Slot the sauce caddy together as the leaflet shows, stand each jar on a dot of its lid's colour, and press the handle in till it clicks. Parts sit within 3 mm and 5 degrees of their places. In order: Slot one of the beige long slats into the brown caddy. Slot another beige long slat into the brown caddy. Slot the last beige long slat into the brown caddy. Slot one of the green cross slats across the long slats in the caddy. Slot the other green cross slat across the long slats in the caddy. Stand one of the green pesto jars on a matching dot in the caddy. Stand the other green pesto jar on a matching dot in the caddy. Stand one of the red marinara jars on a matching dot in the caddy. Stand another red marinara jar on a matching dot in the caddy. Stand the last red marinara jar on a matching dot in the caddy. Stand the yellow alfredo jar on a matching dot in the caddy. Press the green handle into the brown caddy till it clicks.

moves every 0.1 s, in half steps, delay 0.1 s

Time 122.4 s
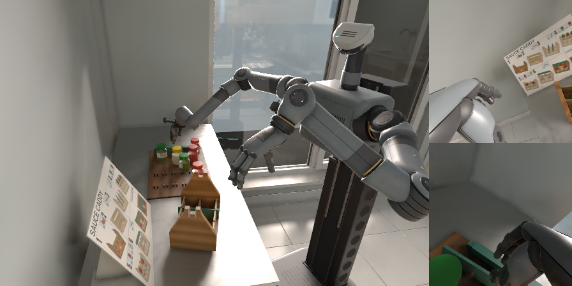C526 R444673609483599496480500598017t517530624i525563625m506563625r487540566e537582604 L526597410500600500590500544096t517513622i529394623m506393625r482393621e618596387

hold
hold
hold
R504510500
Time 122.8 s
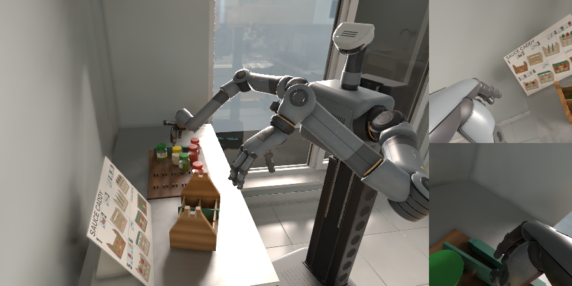C526 R444675609483599496479500598017t517530624i525563625m506563625r487540566e536584603 L526597410500600500590500544096t517513622i529394623m506393625r482393621e618596387

R509522499501500503500
R507532499
R504534501
R502532501
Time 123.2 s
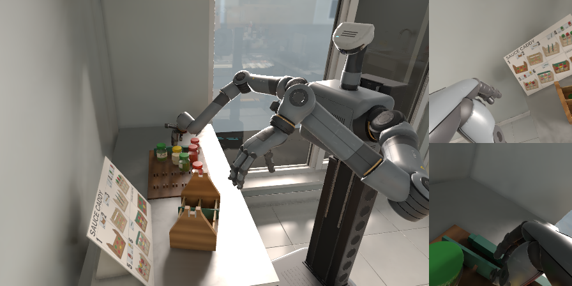C526 R445681609482598497479500598017t517530624i525563625m506563625r487540566e536586603 L526597410500600500590500544096t517513622i529394623m506393625r482393621e618596387

R500526500
R500516500
hold
hold
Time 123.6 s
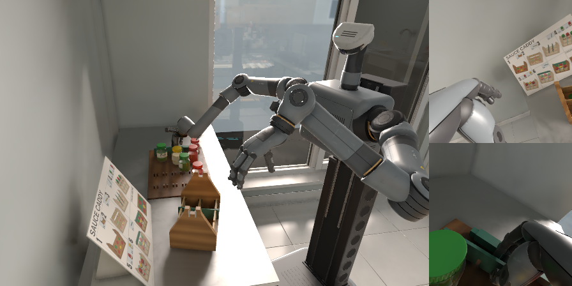C526 R445685609482598497479500598017t517530624i525563625m506563625r487540566e535589601 L526597410500600500590500544096t517513622i529394623m506393625r482393621e618596387

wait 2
Rt500504500i500497500m500496500
Rt500506500i500495500m500494500
Ri500495500m500494500
Rt500505500i499495500m500494500
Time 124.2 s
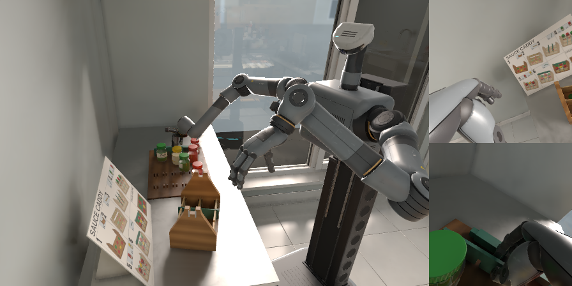C526 R446685609482598497479500598009t517534624i525560625m506559625r487540566e535589601 L526597410500600500590500544096t517513622i529394623m506393625r482393621e618596387

Rt500505500i499495500m500494500
Rt500501500i499494500m500498499
Rt501504498i500498499m500497498
Rt501511496i500497498m500495497r500500499
